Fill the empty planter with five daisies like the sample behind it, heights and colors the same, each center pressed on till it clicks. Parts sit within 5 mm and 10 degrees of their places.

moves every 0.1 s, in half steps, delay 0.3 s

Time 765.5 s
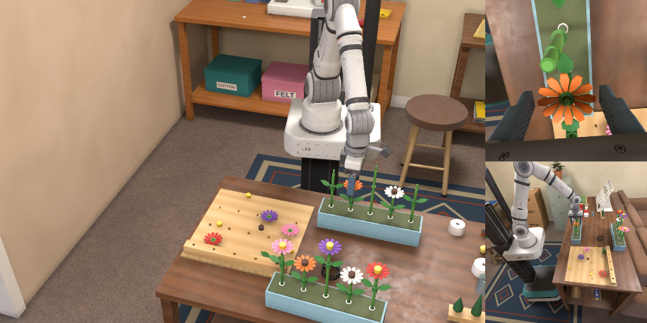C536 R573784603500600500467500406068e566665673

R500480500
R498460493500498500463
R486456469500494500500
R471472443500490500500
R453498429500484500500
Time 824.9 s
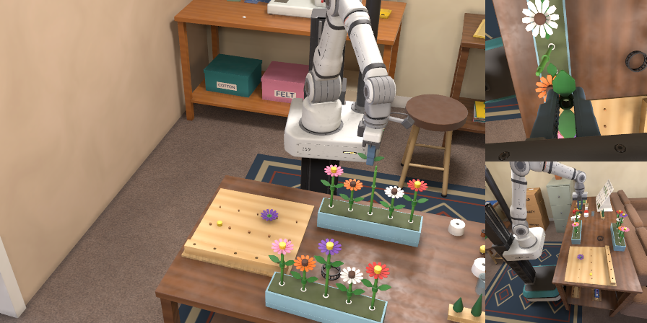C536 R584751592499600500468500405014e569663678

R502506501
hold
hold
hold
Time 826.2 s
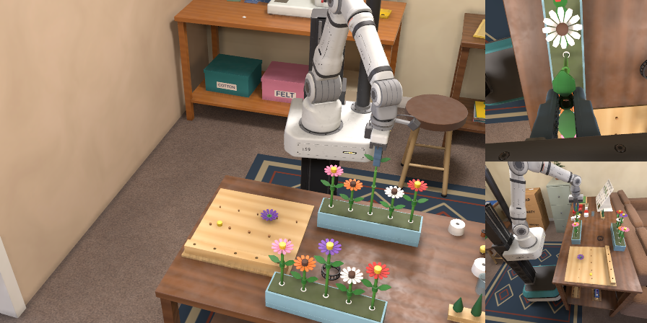C536 R588760598500600500468500405014e570663680

R500518500
hold
hold
R500500500
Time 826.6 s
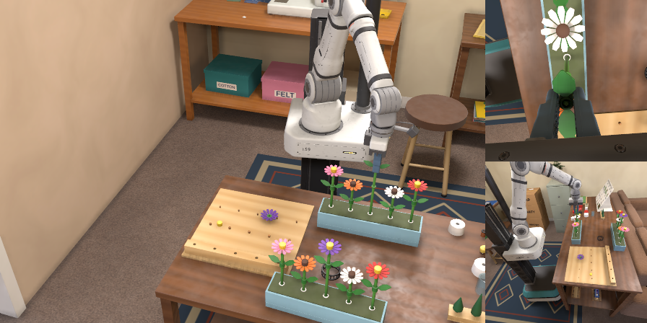C536 R588765598500600500468500405014e571663678

hold
R500504500
R500514500
R500528500
R500538500
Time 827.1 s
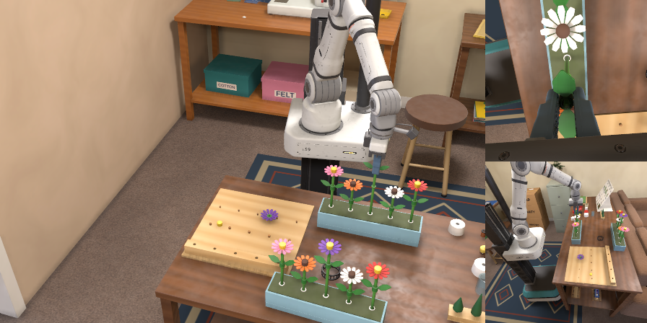C536 R588766598500600500468500405014e571664677

R500544500
R499544502
R500538500
R500526500
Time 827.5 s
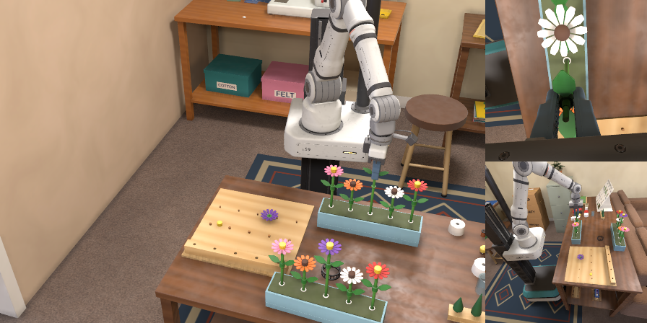C536 R588774598500600500468500405014e571665674

R500516500
R500508500
hold
hold
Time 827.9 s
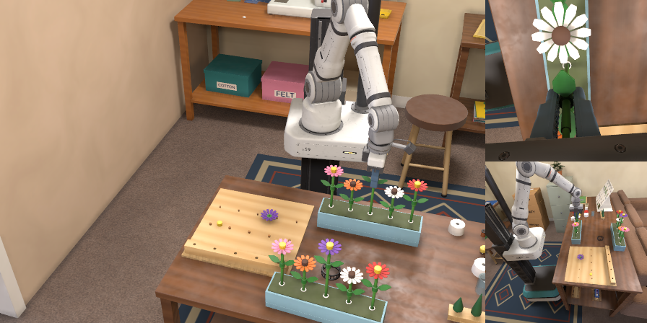C536 R588779598500600500468500405014e572666671

R499500502500500500510
hold
R500500500
hold
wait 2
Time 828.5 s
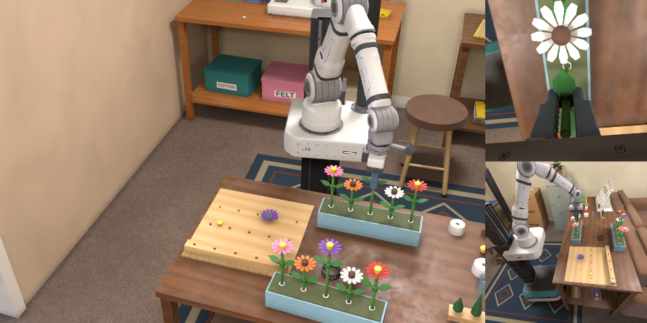C536 R588779598500600500468500405020e572667671

R500478500
R500454500
R500426500
R499410502
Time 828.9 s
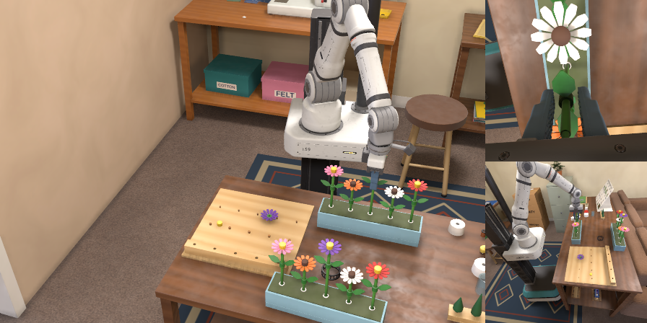C536 R588778598500600500468500405024e572666672

R494400501
R483404502500500500540
R460430507500500500540
R433464512500500500540
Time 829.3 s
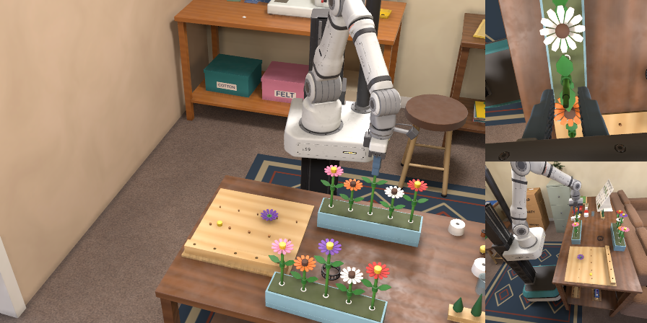C536 R588760598500600500468500405024e570663680

R413506514501500498540
R405536515500500500534
R402554516
R405560515
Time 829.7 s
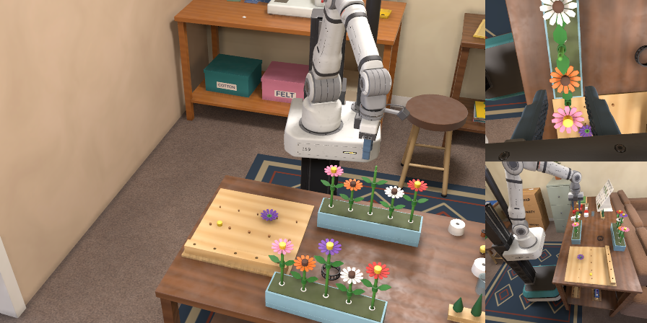C536 R576752600500600500468500405047e565660686

R407562517
R409562516
R408560518502502501500
R407560517
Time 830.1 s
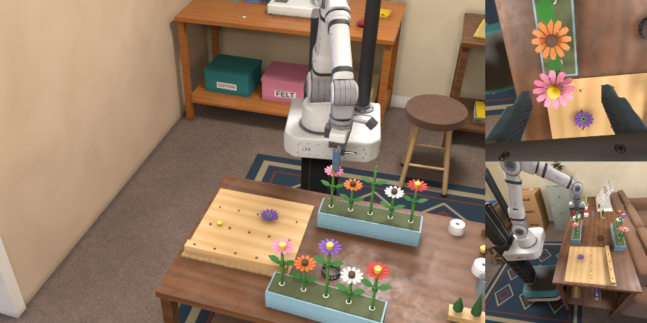C536 R553765604500600500468500405072e560661685

R408562515
R408562515
R411564515
R412568516
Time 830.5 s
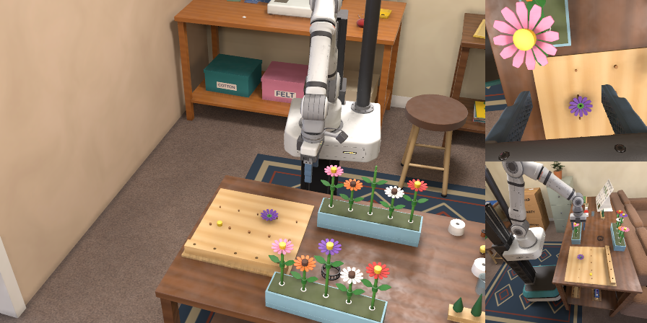C536 R534778608500600501467501406072e554663679

R421576515
R430582512
R447588510
R462586506499502502500
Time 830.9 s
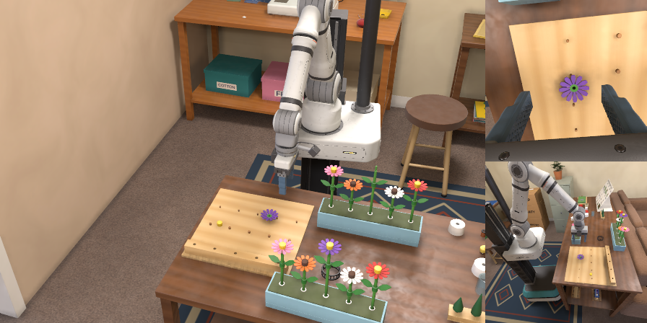C536 R519791610500600500467500406072e544668671

R479570504
R490548503
R497528500500500500500
R500516500
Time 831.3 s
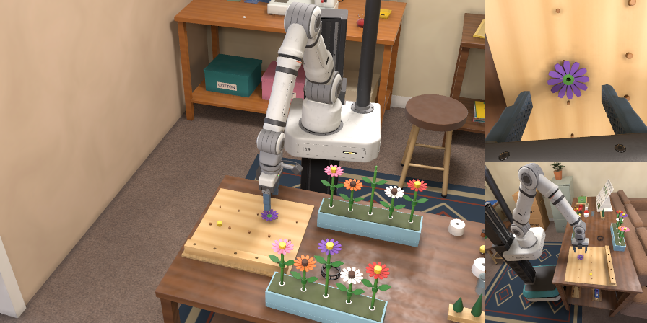C536 R510808612500600500466500406072e536675662

R500506500
hold
hold
hold
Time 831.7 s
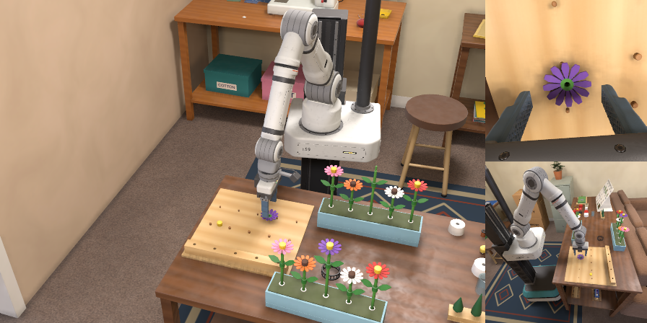C536 R510812612500600500466500406072e534678659

R501514498
R502528497
R502536497
R501534498
R500526500
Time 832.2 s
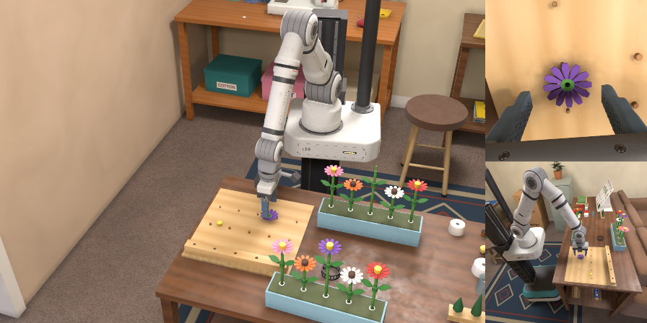C536 R510813612500600500466500406072e533679657

R500516500
hold
hold
R500500500500500500484
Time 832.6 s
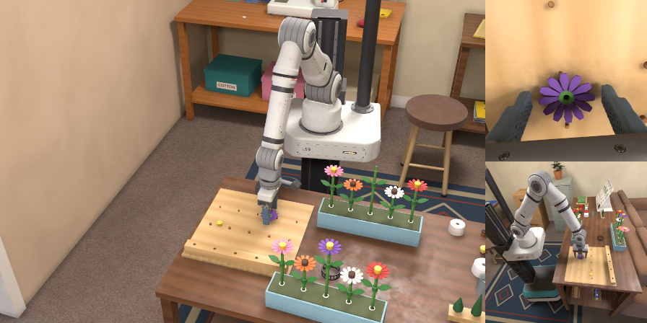C536 R510820611500600500466500406072e532682654

hold
hold
hold
hold
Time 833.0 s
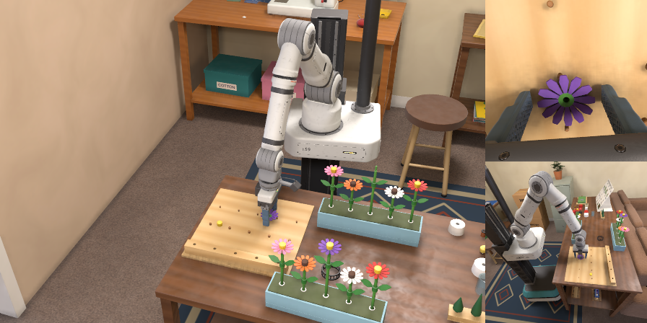C536 R510820611500600500466500406068e532682654

hold
R501480498
R506456495
R523432480
R542420462
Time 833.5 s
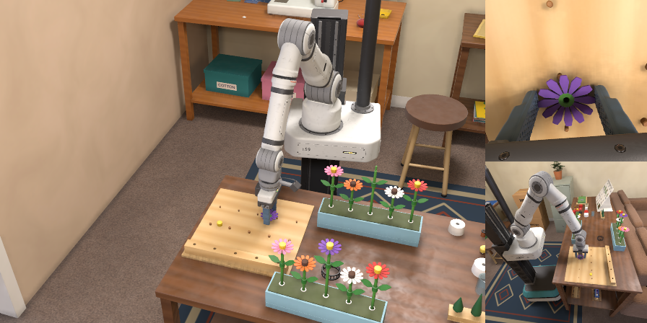C536 R510820611500600500466500406058e532682654

R556420447
R562426442
R568432441
R571434443
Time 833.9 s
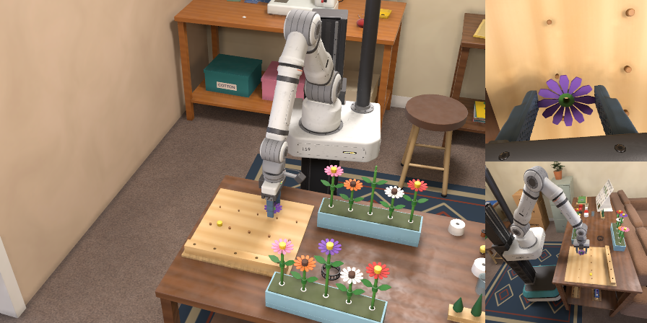C536 R516806606500600500466500406058e540675660

R575432449
R575430454
R580430461
R583430468
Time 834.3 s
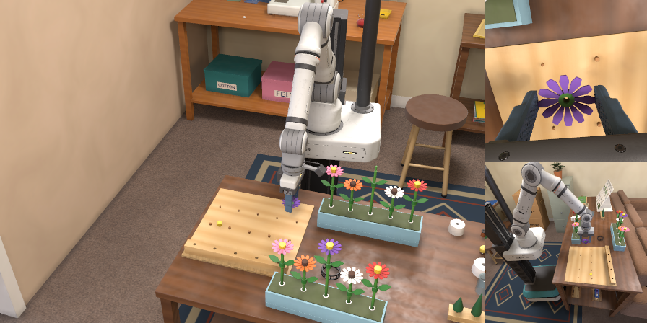C536 R530791594500600500466500406058e549672662

R584430476
R585428484
R588430497
R591432506
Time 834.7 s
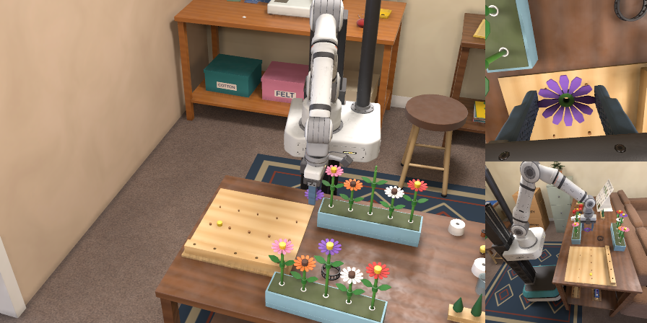C536 R547776586500600500466500406058e557669665

R590432514
R589434515
R583444516
R575456514
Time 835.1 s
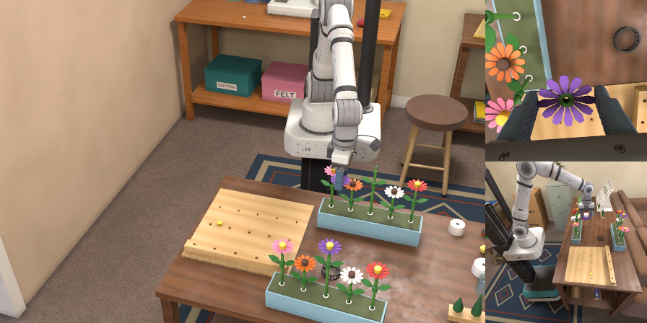C536 R565762586500600500466500406058e564666671

R554476511
R535492507
R519504505
R509510502
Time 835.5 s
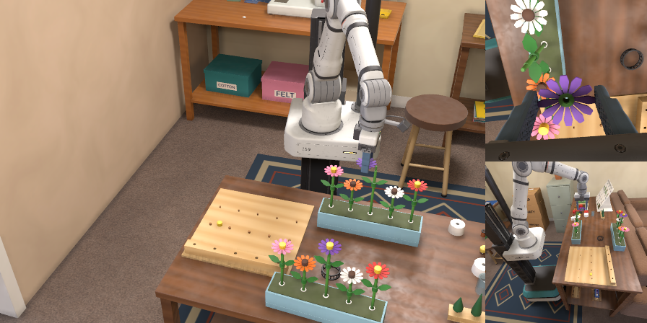C536 R582751589500600500466500406058e569664676

hold
hold
hold
R505504514
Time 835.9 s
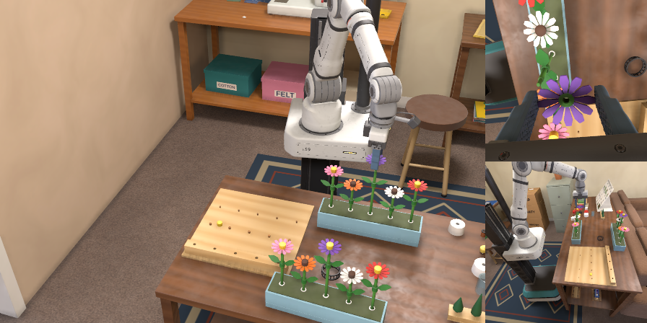C536 R585752589500600500466500406058e569664675

R510508530
R514514541
R512520540
R508526526
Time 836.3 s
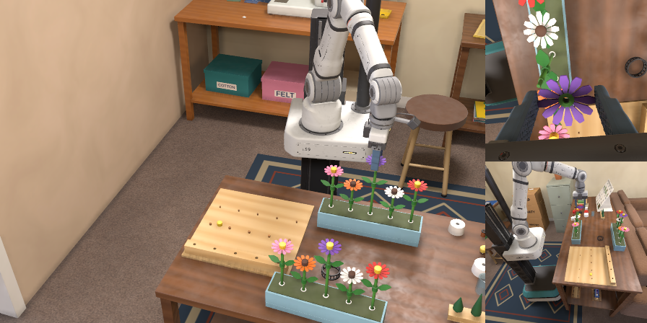C536 R586752591500600500466500406058e569663678

R505526514
R502524504
R502522501
R500524500
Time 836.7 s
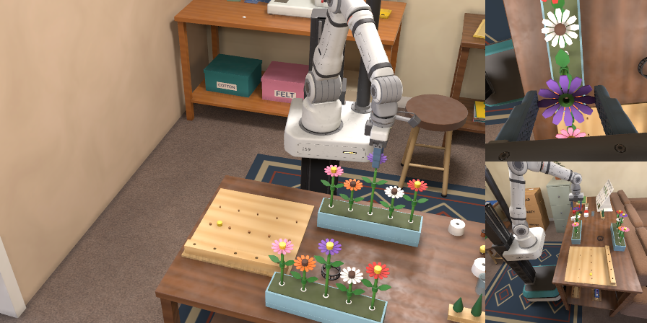C536 R588757598500600500466500406058e570662681

R500524500
R500522500
R500516500
hold
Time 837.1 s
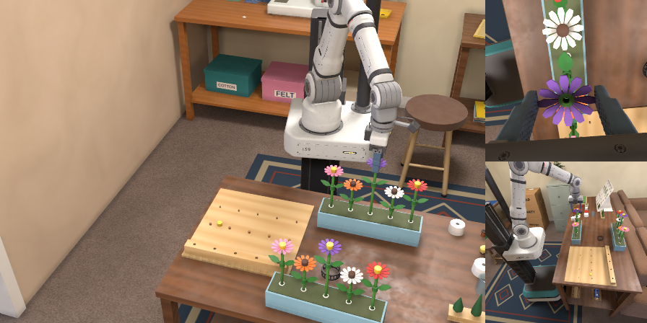C536 R588762598500600500466500406058e570663679

hold
hold
R499500502500500500510
hold
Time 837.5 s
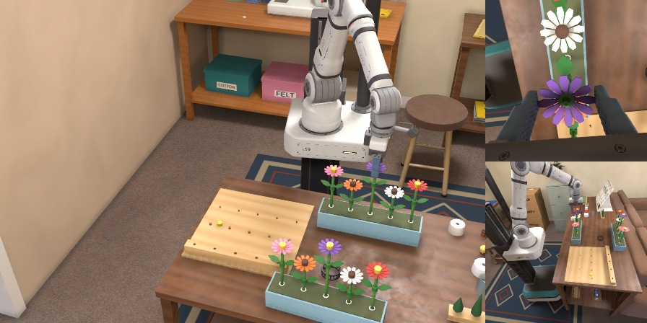C536 R588764598500600500466500406058e570663678

R500500500
hold
hold
hold
hold
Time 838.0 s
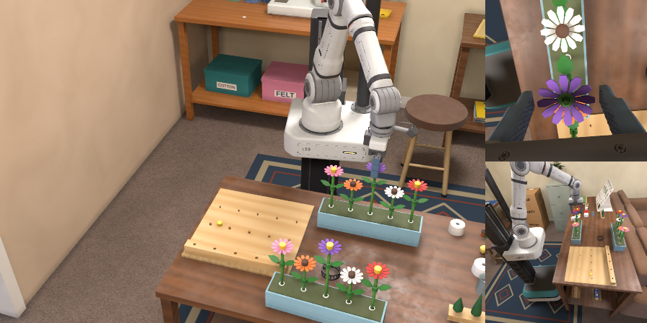C536 R588764598500600500466500406068e570663678

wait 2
R497480500
R492464501500500500463
R466464502
R436482504
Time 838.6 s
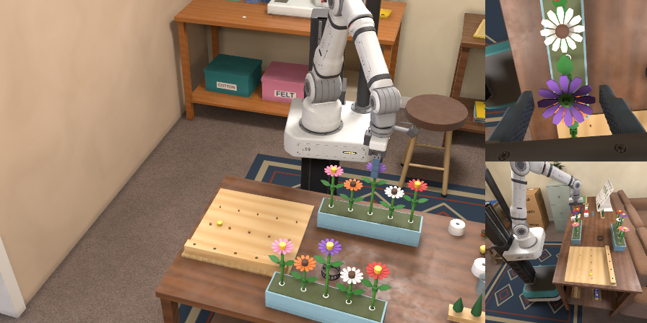C536 R588763598500600500466500406068e570663678

R410504502
R399522503
R395532505
R395534505
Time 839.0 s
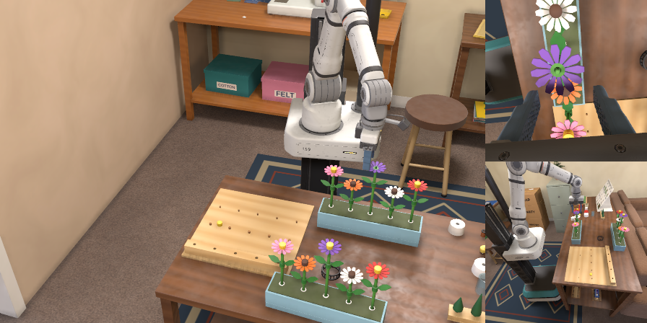C536 R577759599500600500466500406047e566662682

R395534505
R395534505
R395536505
R395536505
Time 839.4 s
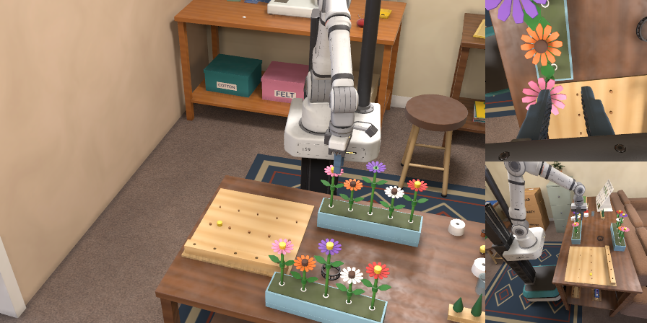C536 R555765600501600500466500406031e560662680

R395534505
R396534504
R396534504
R395536505
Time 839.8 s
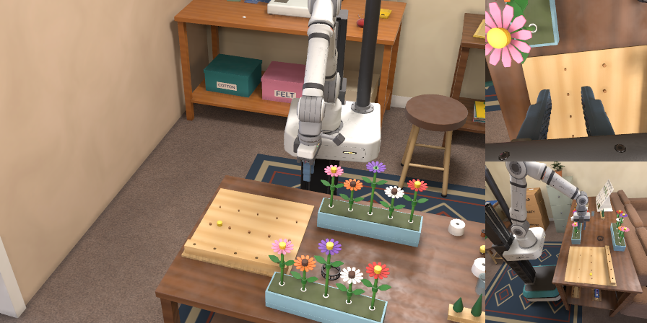C536 R530774601500600500466501406031e552664676

R395534505499498502500
R395534505
R398536505
R396536504
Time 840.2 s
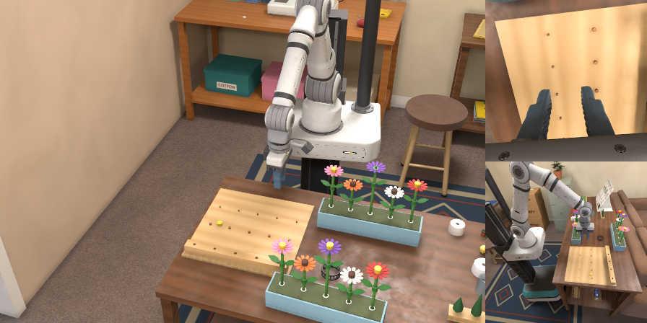C536 R509781602500600500467500406031e542668671

R398538505
R400542506
R408554505
R416566504
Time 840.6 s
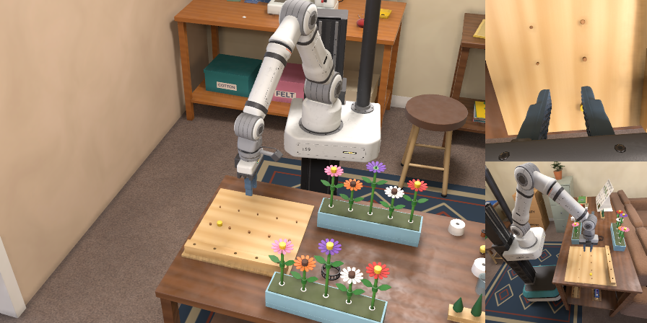C536 R490787603500600500467500405031e531674666

R435576503
R453578502
R473564502
R489544501
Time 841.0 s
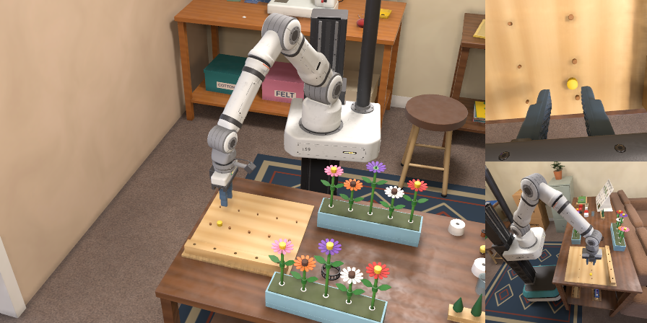C536 R472800604500600500467500406031e518684660

R497526500
R500516500
hold
R500502500
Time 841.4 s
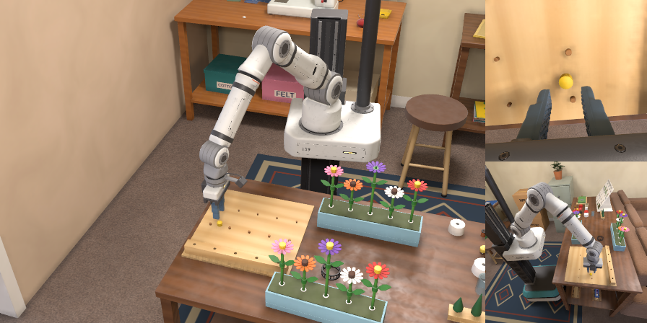C536 R469811605500600500467500405031e513690657

hold
hold
R503514500
R506528499
R504538501
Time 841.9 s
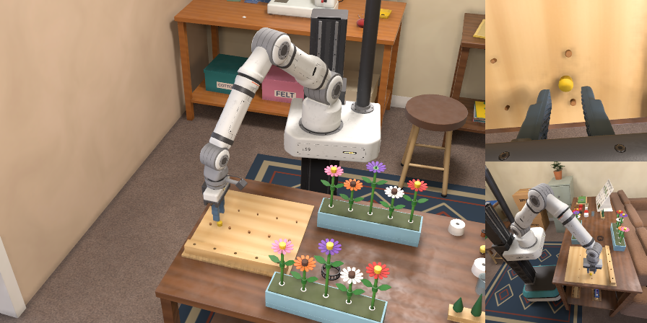C536 R469812604500600500467500405031e513691656

R500536500
R500528500
R500518500
hold
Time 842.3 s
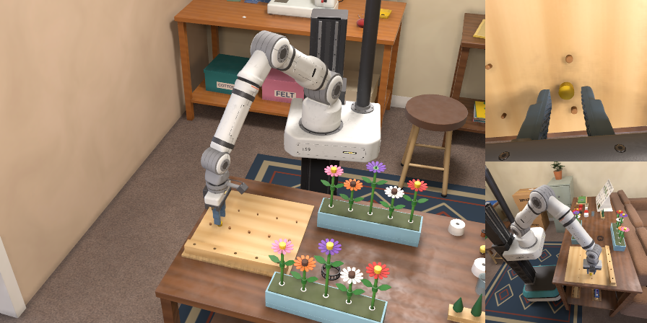C536 R469817604500600500467500405031e512694654

hold
R500500500500500500477
hold
hold
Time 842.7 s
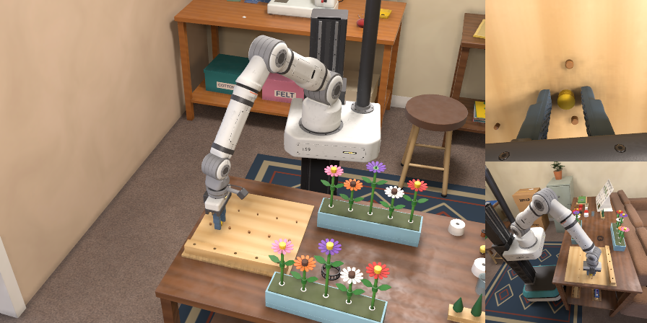C536 R469820604500600500467500405031e511695653

hold
hold
hold
hold
hold
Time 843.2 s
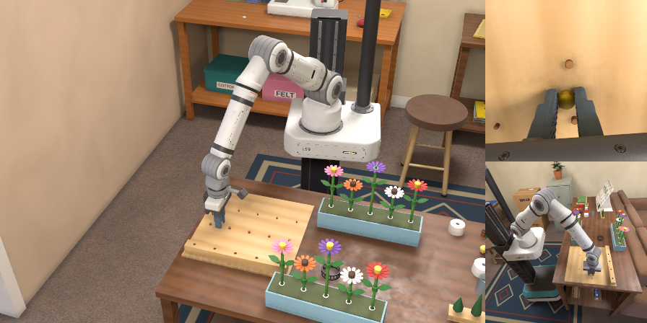C536 R469821604500600500467500405017e511696653

R503478500
R511454499
R538434499
R568428499
R591430496
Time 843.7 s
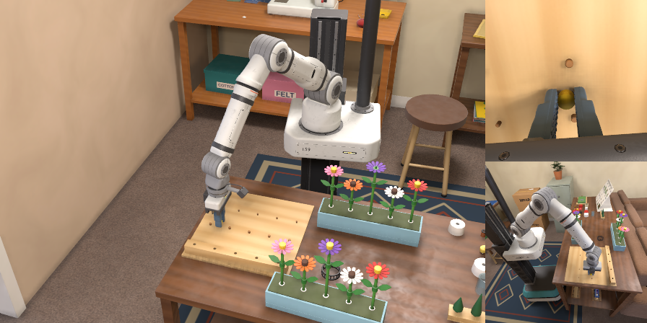C536 R470816604499600500467500406017e513693655

R599438495
R602444495
R602446495
R604444496
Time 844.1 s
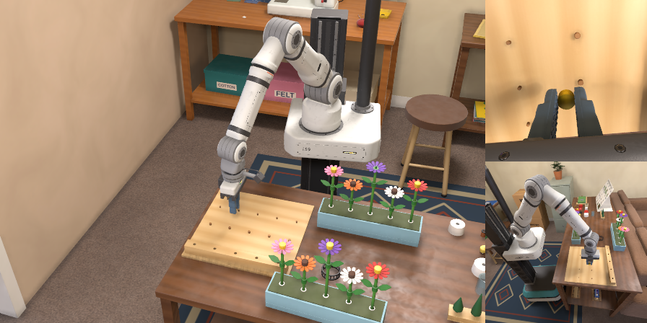C536 R487802603499600500467500406017e525681659

R604446496
R604446496
R602446495
R602446495
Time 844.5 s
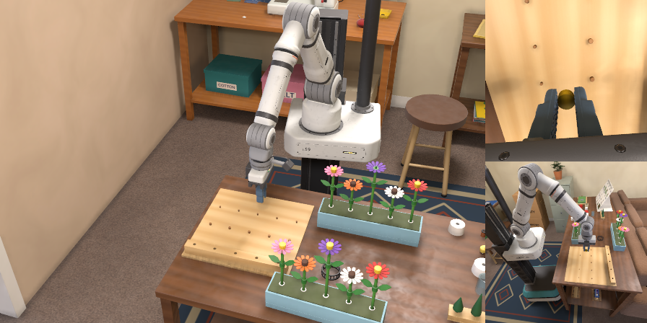C536 R508791602499600500467500405017e539672666

R603446493
R605446495
R604446496
R604446496
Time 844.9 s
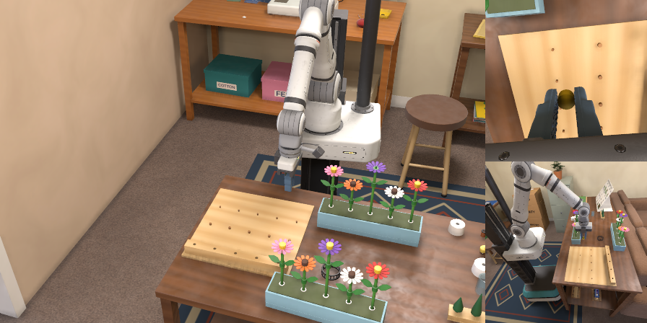C536 R530779601499600500467500406017e550666673

R602446495
R603446493
R603446493
R605446495
